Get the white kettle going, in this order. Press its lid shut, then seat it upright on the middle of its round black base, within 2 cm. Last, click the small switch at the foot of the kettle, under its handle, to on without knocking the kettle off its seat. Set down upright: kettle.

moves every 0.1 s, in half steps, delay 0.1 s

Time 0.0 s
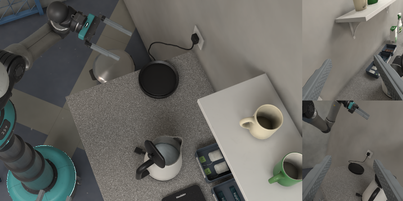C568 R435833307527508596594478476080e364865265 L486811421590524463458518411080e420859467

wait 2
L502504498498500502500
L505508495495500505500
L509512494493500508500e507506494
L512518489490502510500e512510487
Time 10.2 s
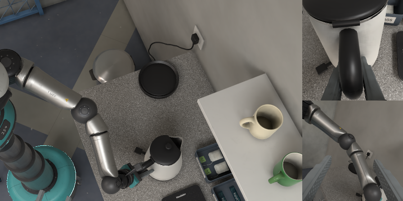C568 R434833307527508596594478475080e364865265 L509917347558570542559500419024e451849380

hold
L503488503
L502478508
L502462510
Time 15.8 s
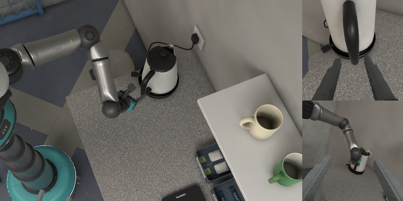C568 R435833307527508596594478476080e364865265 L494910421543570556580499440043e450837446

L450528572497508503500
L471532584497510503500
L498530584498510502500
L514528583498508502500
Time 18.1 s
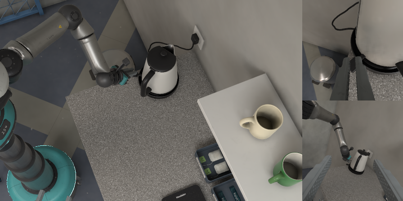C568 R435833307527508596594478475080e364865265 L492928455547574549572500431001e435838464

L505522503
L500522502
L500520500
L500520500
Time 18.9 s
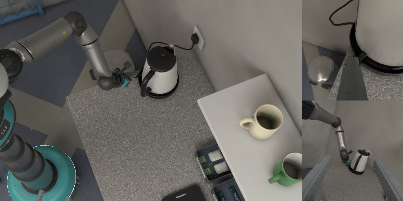C568 R434833307527508596594478475080e364865265 L493935456547573550573500432000e438841461

L495470495498502502540
L486432485498502502540
L474412473500500500540
L461412461500500500540
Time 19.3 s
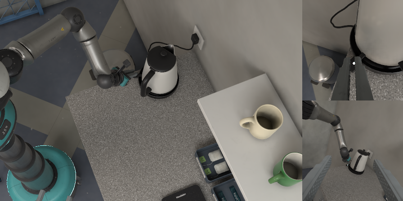C568 R435833307527508596594478476080e364865265 L491926453547574549572500431016e433836466

L458416456500500500539
L457420454
L460434460
L468450468
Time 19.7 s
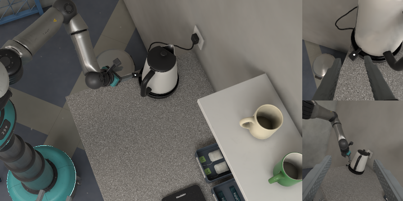C568 R435833307527508596594478476080e364865265 L483910445547574548572499431048e429833469

L484472483
hold
hold
hold
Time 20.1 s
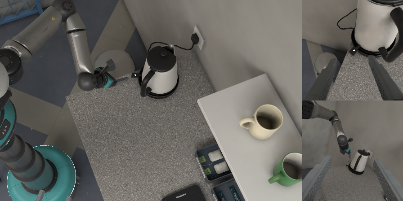C568 R435833307527508596594478476080e364865265 L479903440547574549572500431060e429832469

hold
hold
hold
L498502502
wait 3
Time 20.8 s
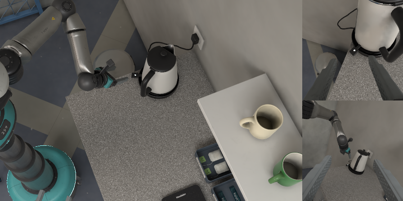C568 R435833307527508596594478475080e364865265 L478903441547574549572500431060e429832469

hold
hold
hold
hold
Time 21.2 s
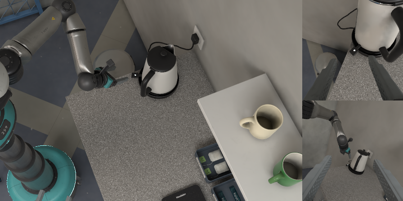C568 R435833307527508596594478475080e364865265 L478903441547574549572500431060e429832469

hold
hold
hold
hold
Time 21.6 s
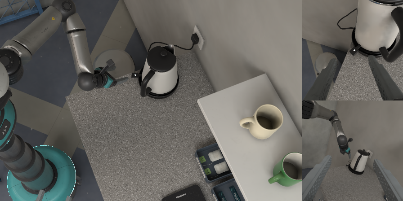C568 R435833307527508596594478475080e364865265 L478903441547574549572500431060e429832469

done
